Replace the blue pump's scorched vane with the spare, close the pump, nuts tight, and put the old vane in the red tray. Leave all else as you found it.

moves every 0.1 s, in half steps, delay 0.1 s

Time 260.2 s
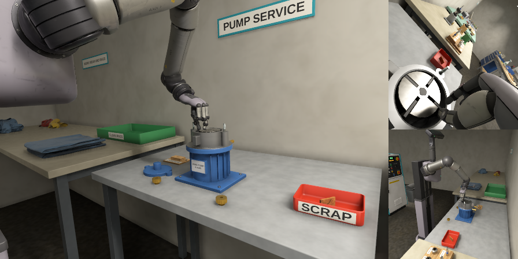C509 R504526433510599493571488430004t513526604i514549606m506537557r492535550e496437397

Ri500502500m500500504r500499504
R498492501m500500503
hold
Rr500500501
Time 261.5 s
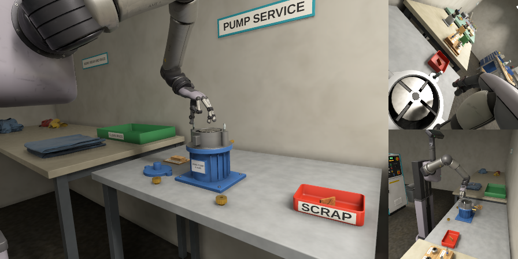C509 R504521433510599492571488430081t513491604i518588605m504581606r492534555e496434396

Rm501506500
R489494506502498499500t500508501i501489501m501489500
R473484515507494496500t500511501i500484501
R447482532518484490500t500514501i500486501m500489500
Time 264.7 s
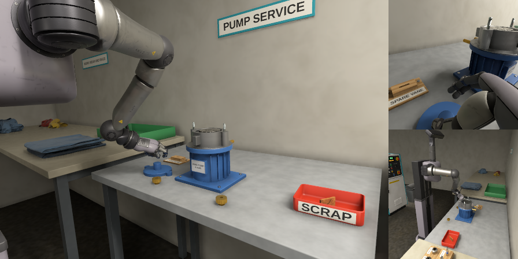C509 R460555463512571570599500483046t513510605i520569605m506568605r492534555e475469420

R498536501e504542492
R500534500e509542489
R500530500
R498528501
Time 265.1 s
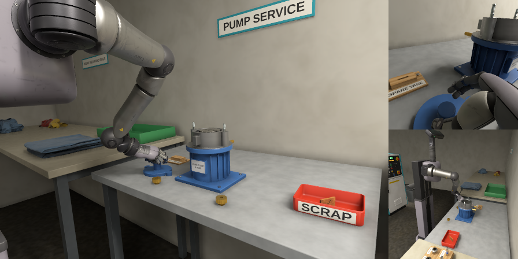C509 R460561463512571570599500484046t513510605i520569605m506568605r492534555e475475420

R497524499
R497518499
hold
hold
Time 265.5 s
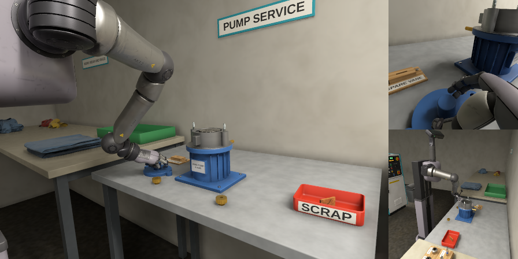C509 R460565463512571570599500484046t513510605i520569605m506568605r492534555e475480419

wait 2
Rt500505500i500495500m500495500
hold
Ri500495500m500495500
Rt500504500i500495500m500495500
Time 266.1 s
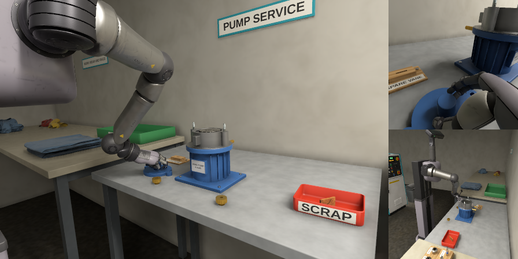C509 R460566463512571570599500484042t513512605i520566606m506566605r492534555e474480419

Rt500504500i500494500m500495500
Rt500504500i500494500m500495500
Rt500505500i500494500m500495500
Rt500505500i500499500m499500500
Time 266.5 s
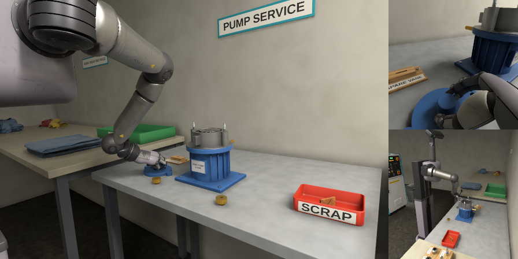C509 R460566463512571570599500484031t513517605i520560606m505560605r492534555e474480419

Rt500501500i500498500m500499500
Rt500506499i500496499m500497499
Rt500512497i499492498m500493498r500500498
Rt501516495i499491497m500492497
R500492500r500500497
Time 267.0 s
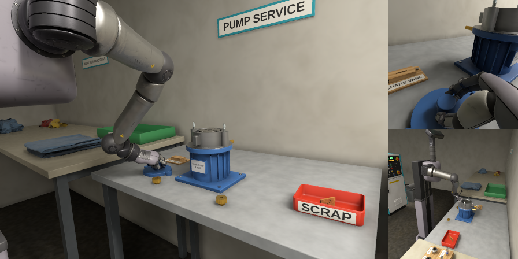C509 R460566463512571570599500484025t513520605i520557606m505557605r492534554e474480419

R500480500t501516496i499491498m500492498
R500460500r500500498
R499440498r500500498
R501416497
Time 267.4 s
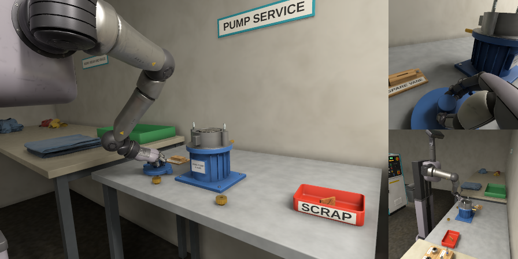C509 R460562464511571570599500484024t511520604i520556606m506557606r492534552e475478419

R504394494t504516496m499492497r500500498
R512378492
R517370488498502501500r500501498
R529368484
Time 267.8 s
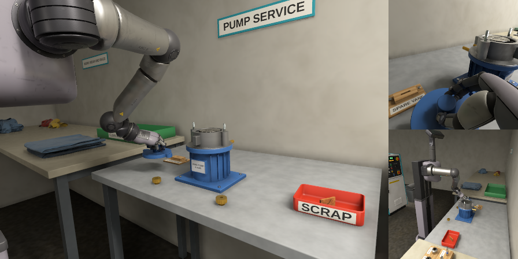C509 R461548463511571570599500484024t512520604i520556606m505557605r492534550e480466418

R537370479
R552380472r500501499
R566390464
R579404457
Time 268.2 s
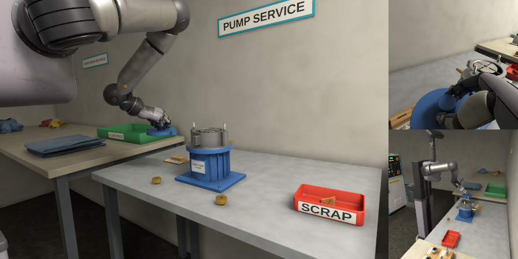C509 R468525459511571569599501483024t512520604i520556606m505557605r492535548e488448411

R591420449
R601438444497500499500
R609454441
R613468440498502501500
